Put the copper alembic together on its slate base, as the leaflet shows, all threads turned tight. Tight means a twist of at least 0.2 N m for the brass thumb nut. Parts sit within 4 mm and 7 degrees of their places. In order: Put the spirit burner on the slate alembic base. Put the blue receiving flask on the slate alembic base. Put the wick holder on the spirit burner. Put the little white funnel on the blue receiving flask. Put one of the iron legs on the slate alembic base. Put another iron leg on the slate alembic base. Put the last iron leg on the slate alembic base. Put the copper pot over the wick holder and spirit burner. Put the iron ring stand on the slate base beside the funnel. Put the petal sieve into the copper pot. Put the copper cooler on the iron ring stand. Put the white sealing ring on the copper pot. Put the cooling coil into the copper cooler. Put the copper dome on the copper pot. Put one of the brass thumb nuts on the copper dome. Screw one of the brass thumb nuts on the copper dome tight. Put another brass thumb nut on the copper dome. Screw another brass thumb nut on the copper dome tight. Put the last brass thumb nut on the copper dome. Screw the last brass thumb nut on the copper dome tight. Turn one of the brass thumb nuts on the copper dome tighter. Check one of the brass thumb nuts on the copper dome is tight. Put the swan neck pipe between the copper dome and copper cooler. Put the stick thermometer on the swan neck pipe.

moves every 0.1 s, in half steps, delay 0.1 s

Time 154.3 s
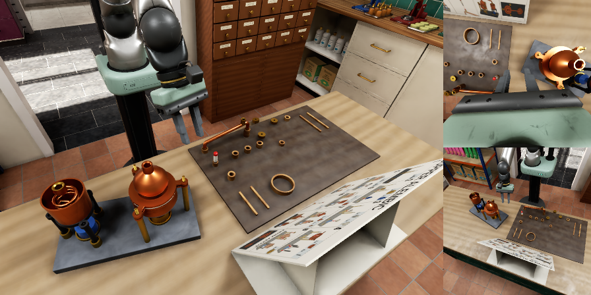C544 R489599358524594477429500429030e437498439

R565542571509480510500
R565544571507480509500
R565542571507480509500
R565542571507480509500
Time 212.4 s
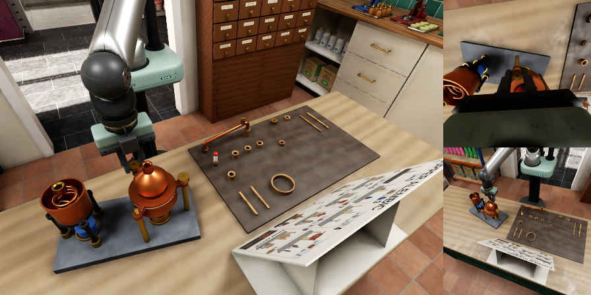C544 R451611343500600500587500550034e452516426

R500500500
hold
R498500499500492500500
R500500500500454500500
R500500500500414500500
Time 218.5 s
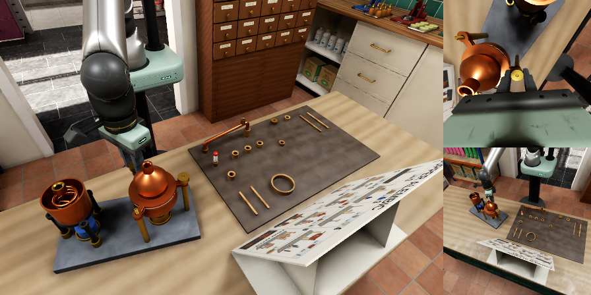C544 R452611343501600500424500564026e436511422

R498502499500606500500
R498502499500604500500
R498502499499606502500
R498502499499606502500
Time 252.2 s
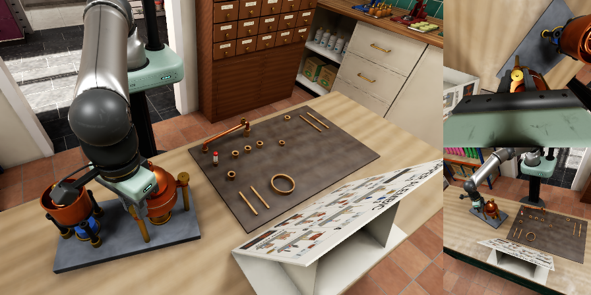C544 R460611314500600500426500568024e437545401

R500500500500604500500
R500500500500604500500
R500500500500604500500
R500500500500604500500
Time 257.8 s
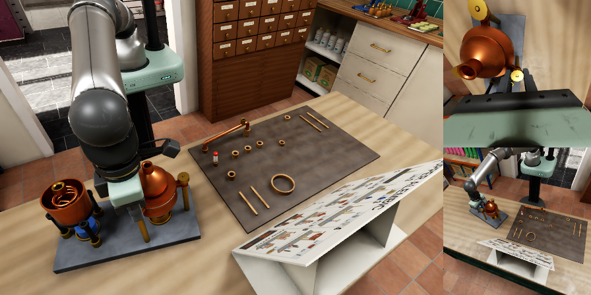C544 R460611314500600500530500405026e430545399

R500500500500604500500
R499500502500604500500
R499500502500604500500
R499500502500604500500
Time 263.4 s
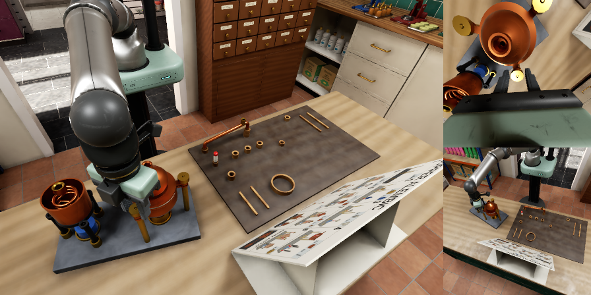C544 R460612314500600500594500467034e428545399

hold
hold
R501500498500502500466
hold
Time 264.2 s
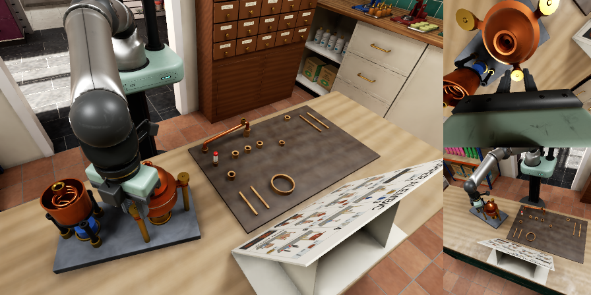C544 R460612314500600500594500466026e429546399

R500500500498584499500
R500500500498600499500
R500500500500604500500
R500500500501604498500
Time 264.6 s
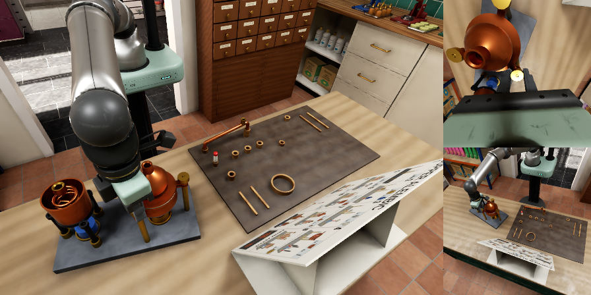C544 R460612314500600500548500412026e430545399

R500500500501602498500
R500500500500604500500
R500500500500604500500
R500500500500604500500
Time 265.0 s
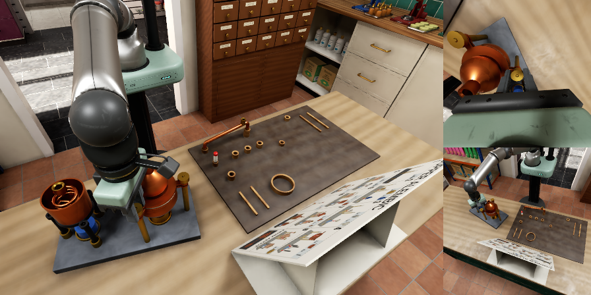C544 R460612314500600500471500404026e432544400

R500500500500604500500
R500500500500602500500
R500500500500604500500
R500500500500604500500
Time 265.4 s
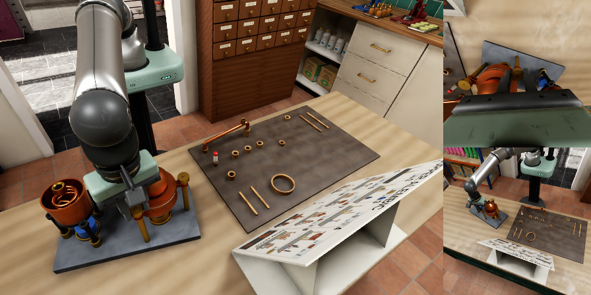C544 R460612314500600500411500455026e434544401

R500502500501604498500
R500502500501604498500
R500502500500604500500
R500502500500604500500
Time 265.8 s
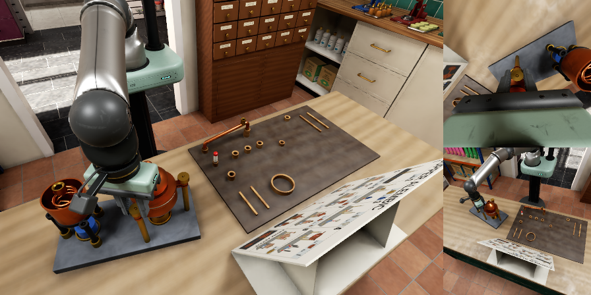C544 R460612314500600500406500533026e436544401

R500502500500604500500
R500502500500604500500
R500502500500602500500
R500502500501604498500
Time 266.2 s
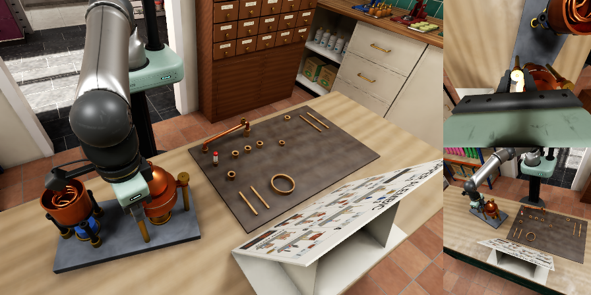C544 R460612314500600500458500591026e438545402

R500502500501604498500
R500502500500604500500
R500502500500604500500
R500502500500604500500
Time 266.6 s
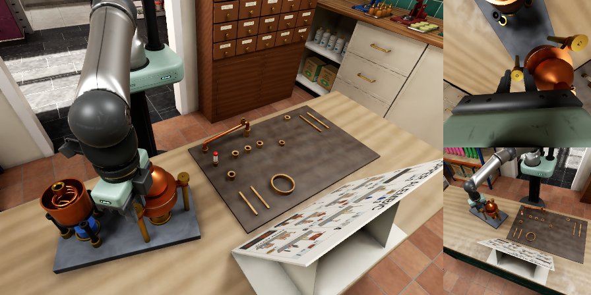C544 R460612314501600500537500593026e439545402

R500502500500596500500
R500502500500558500500
R500502500502520501500
hold
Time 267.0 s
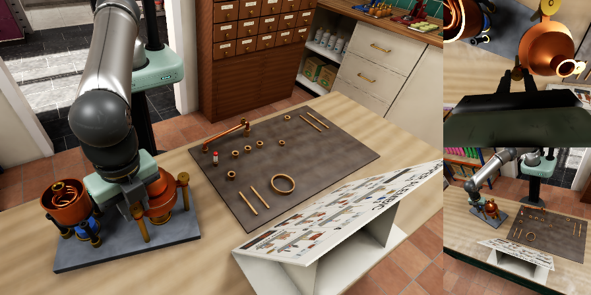C544 R460612314500600500575500566026e440546402

R500502500500500500500
hold
hold
R500502500500500500510
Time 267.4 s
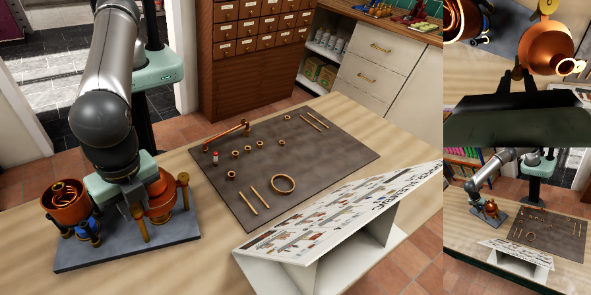C544 R460612314500600500575500566026e440546402

R500502500500500500508
R500500500
hold
R500498500500492500500
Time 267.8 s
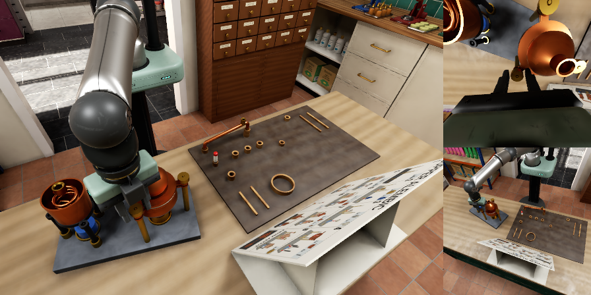C544 R460612314500600500575500566034e440546402

R500500500500454500500
R500500500500416500500
R500500500500400500500
R500500500500396500500
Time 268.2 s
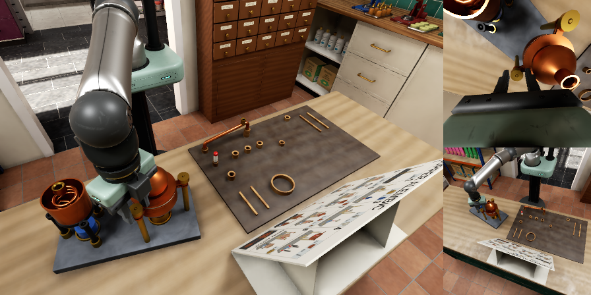C544 R460612314500600500530500595034e439546402

R500500500500396500500
R500500500500396500500
R500500500500396500500
R500498500500396500500
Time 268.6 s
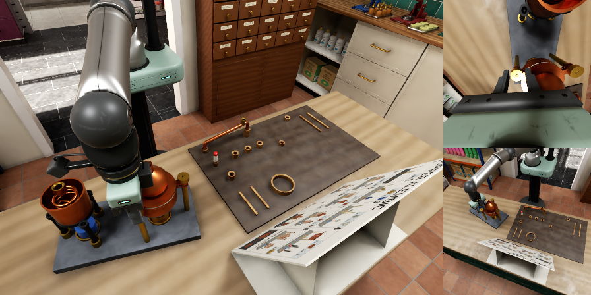C544 R460612314500600500452500588034e437545401

R500498500500396500500
R500500500500396500500
R500500500500398500500
R500500500500398500500
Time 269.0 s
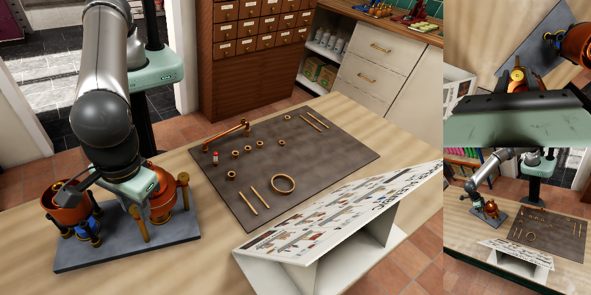C544 R460612314500600500404500526034e435545401

R500500500500396500500
R500500500500396500500
R500500500500396500500
R500500500500396500500
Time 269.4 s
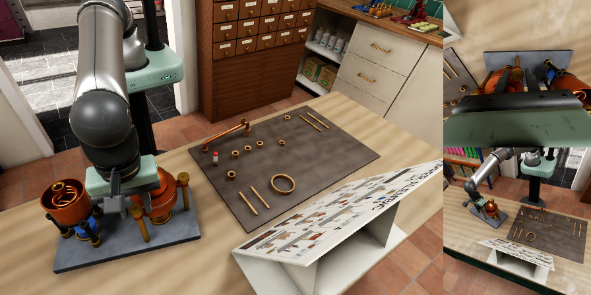C544 R460612314500600500414500448034e433544400

R500502500500396500500
R500500500500396500500
R500500500500398500500
R498500499500396500500
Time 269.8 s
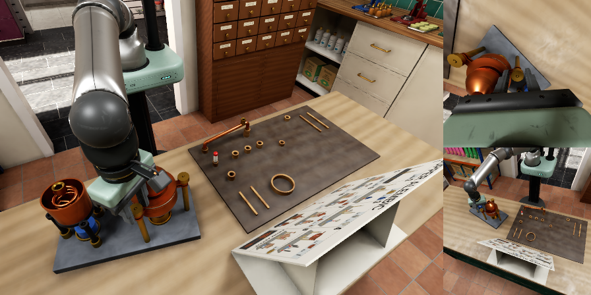C544 R460612314500600500478500403034e432545400

R500500500500396500500
R500500500498396499500
R500500500498396499500
R500500500499396502500
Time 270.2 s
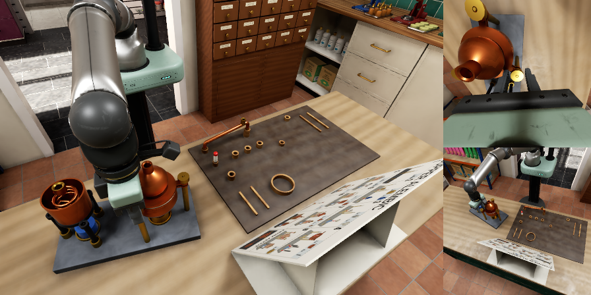C544 R460612314501600500547500412034e430545399

R502500501499398502500
R500500500500404500500
R498498499500440500500
hold
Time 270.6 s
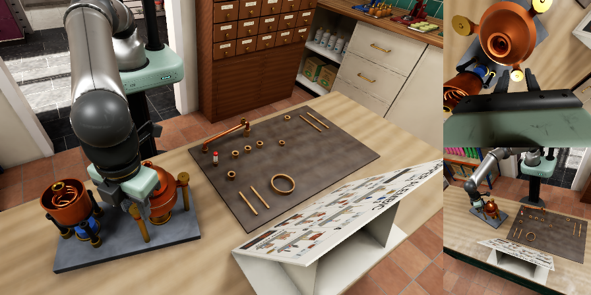C544 R460612314500600500595500468034e428545399

R500500500500498500500
hold
R500502500500500500466
hold
hold
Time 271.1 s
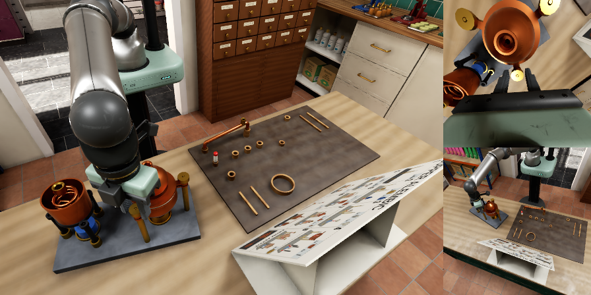C544 R460612314500600500595500469024e428545399

hold
R500500500500508500500
R500500500500544500500
R500500500500582500500
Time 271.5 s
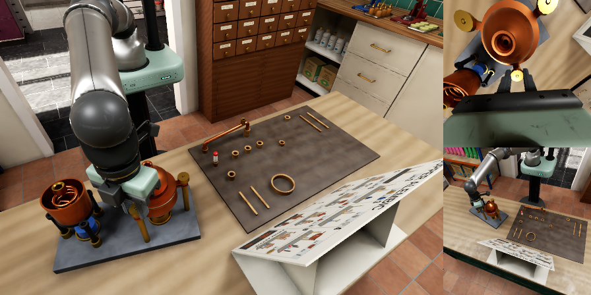C544 R460612314500600500589500455024e429545399

R500500500500598500500
R500500500500602500500
R500500500500602500500
R500500500500600500500
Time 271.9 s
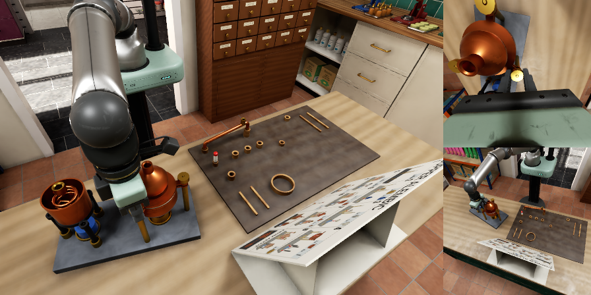C544 R460612314500600500532500405024e431545399

R500500500500600500500
R500500500500602500500
R500500500500602500500
R500500500500600500500
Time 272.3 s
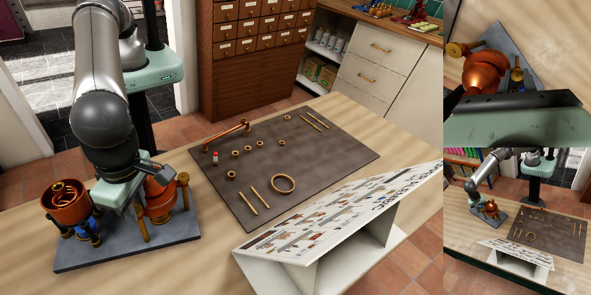C544 R460612314500600500456500410024e432545400

R500500500500600500500
R500500500500602500500
R500500500500602500500
R500500500500600500500
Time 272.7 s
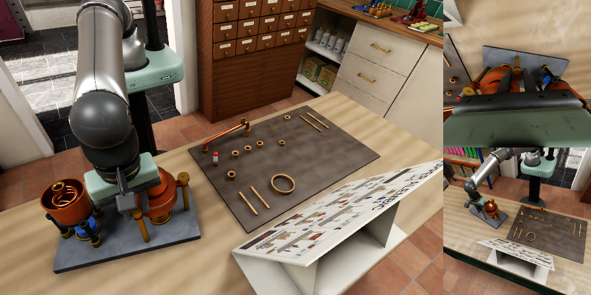C544 R460612314500600500405500468024e434545400

R500500500500600500500
R500500500500602500500
R500500500500602500500
R500500500500600500500
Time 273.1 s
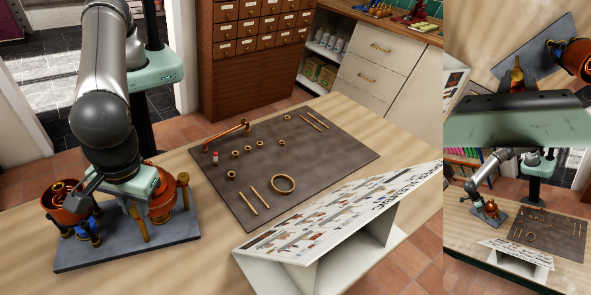C544 R460612314500600500410500544024e436545401

R500500500500600500500
R500500500500602500500
R500500500500602500500
R500500500500600500500
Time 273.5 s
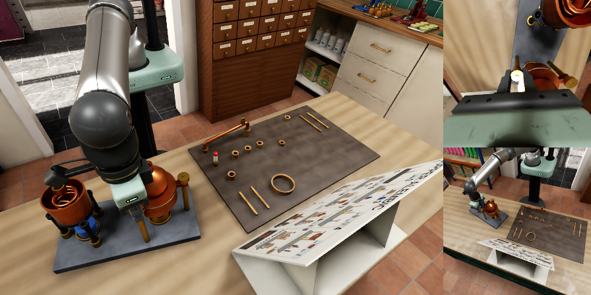C544 R460612314500600500459500591024e437545401

R500500500500600500500
R500500500500594500500
R500500500500558500500
hold
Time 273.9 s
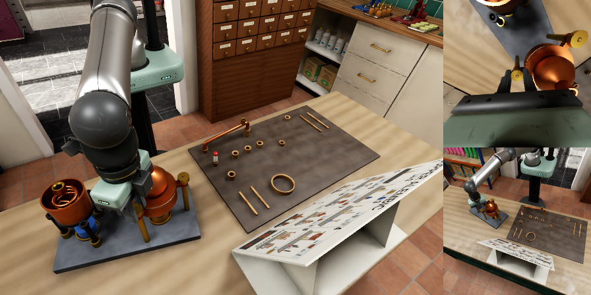C544 R460612314500600500530500595024e439546402

hold
R500500500500500500500
R500500500500500500510
hold
hold
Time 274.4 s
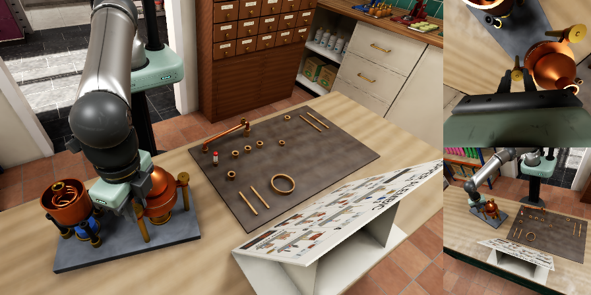C544 R460612314500600500531500595034e439546402

hold
R500500500500494500500
R500500500500456500500
R500500500500414500500
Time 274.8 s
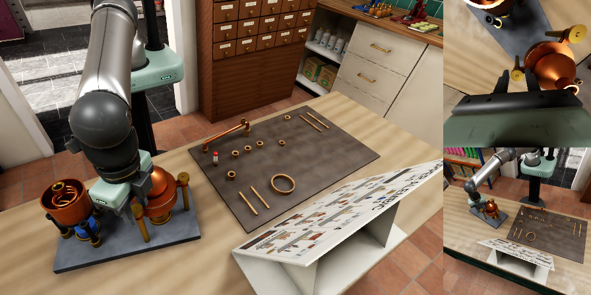C544 R460612314500600500525500597034e439545402

R500500500500398500500
R500500500500396500500
R500500500500394500500
R500500500500394500500
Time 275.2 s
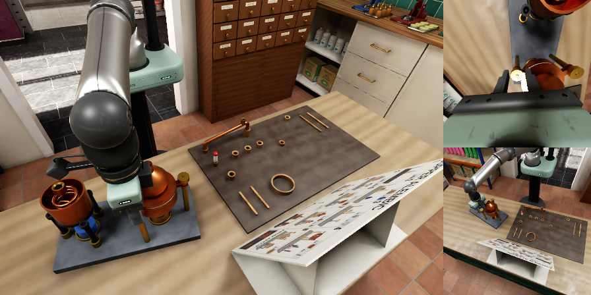C544 R460612314500600500459500591034e437545401

R500500500500396500500
R499500502500396500500
R500500500500394500500
R500500500500394500500
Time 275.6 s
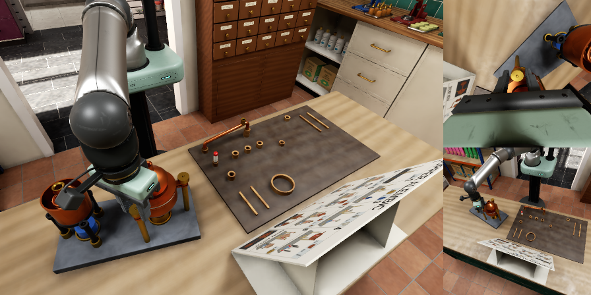C544 R460612314500600500405500532034e436545401

R500500500500396500500
R500498500500396500500
R500500500500396500500
R500502500500396500500
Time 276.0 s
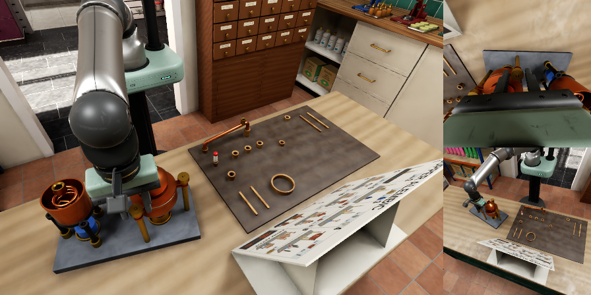C544 R460612314500600500417500445034e433545400

R500500500500394500500
R500500500500394500500
R499502502500396500500
R500500500498404499500
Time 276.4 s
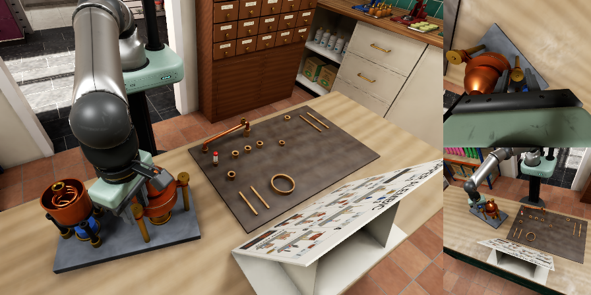C544 R460612314500600501483501401034e431545399

R500498500498440499500
hold
R500500500500498500500
hold
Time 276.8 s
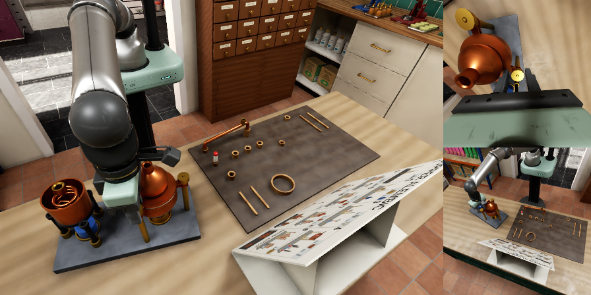C544 R460612314500600500520500402034e430544400

R501502498500500500466
hold
R500500500
hold
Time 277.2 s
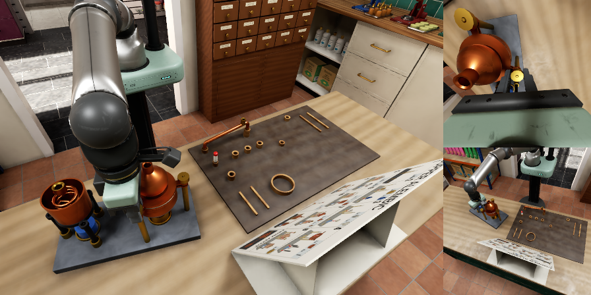C544 R460612314500600500520500402026e430545399

R500500500500508500500
R500500500500546500500
R500500500500586500500
R500500500500604500500
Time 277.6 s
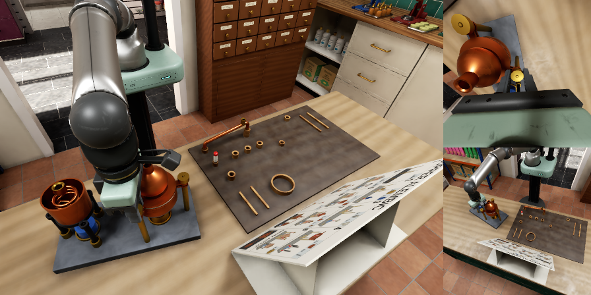C544 R460612314500600500495500400026e431545400

R500500500500606500500
R499500502500606500500
R499500502500606500500
R499500502502608501500
